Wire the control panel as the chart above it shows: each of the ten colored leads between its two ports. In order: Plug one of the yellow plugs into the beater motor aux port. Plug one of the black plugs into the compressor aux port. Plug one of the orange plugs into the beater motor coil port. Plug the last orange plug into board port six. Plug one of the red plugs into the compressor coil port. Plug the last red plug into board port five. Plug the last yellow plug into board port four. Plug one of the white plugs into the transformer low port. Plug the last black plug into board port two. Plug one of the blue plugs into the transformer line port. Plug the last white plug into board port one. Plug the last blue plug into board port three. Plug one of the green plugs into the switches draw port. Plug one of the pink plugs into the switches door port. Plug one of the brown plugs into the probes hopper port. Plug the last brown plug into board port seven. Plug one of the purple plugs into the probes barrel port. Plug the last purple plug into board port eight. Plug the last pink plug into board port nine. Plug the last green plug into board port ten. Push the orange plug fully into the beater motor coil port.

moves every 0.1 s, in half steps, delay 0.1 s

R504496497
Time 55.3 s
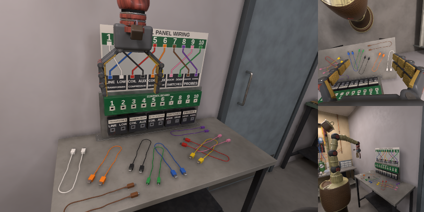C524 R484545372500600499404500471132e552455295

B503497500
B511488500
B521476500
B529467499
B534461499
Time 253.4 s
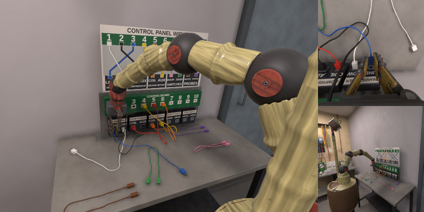C524 R451631457487598514410494456018e523515377

R497494507
R497496509
R499496508
R498498511
R496498513
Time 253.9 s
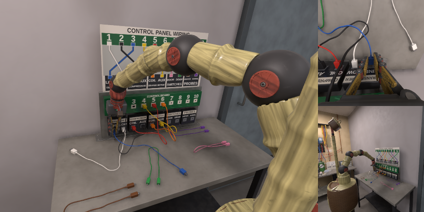C524 R450631458487598513411494456018e522516378

R493496518504502501500
R491496520
R490494524507500503500
R487494529
R500498502500500500500
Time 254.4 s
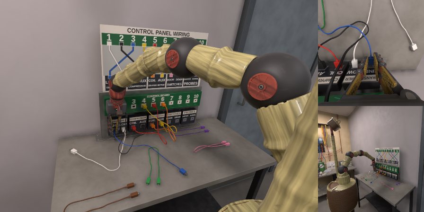C524 R450631458489599512410495456018e521518379

hold
hold
hold
hold
hold
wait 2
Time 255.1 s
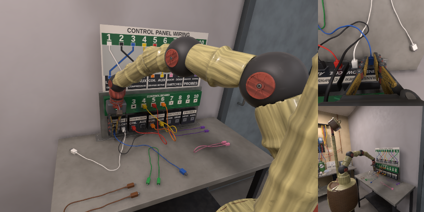C524 R450631458489599511410495456018e521517379

hold
R505496495505500505500
R508496488507500507500
R510494486505500505500
hold
hold
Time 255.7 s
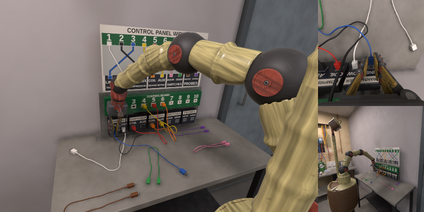C524 R451631456486598515410493456018e523514376

hold
hold
hold
hold
hold
R502498500
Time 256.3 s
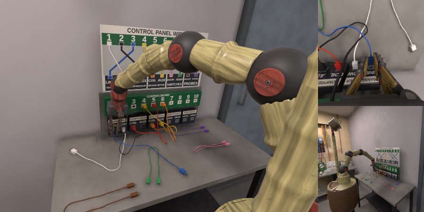C524 R451631456486598515410494456018e523514376

R502498500496502501500
R502498500496502499500
hold
R500496502
R499494504
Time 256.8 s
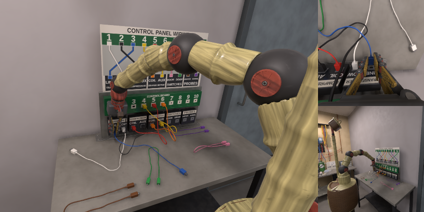C524 R450631457487598513410493457018e523515377

R497496509
R498496511
R498496511
R498496513
R495496515
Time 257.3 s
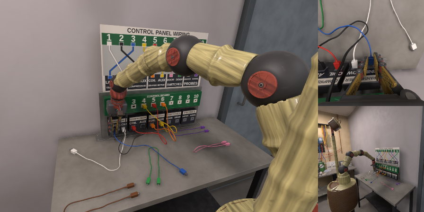C524 R450631458487598512410493457018e522516379

R495494515
R495492517505502503500
R493492520
R492490522507500505500
R490488524509500504500
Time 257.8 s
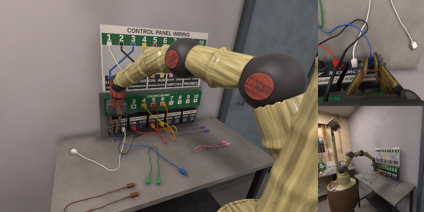C524 R449631459487599511410493457018e521518380

R489486526
R489486526
R487484529509500504500
R502496500500500500500
hold
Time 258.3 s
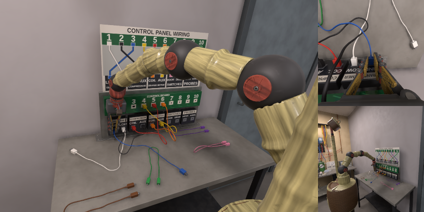C524 R449631460487598513410494457018e520520381

hold
hold
hold
hold
hold
